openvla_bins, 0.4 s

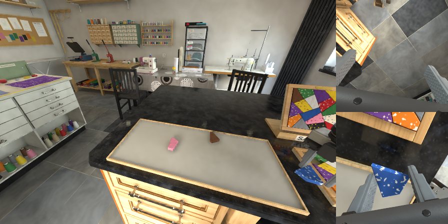R 428 175 360, 0 86 51, 27 49 -83, 50. L -312 -2 -36, 0 86 51, -92 20 -34, 110. Base. Head -23 31. Camera 412, 0 -86 -51

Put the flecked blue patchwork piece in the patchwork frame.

182 122 134 128 217 181 103 128 128 128 128 128 128 255 128 128 128 128 128
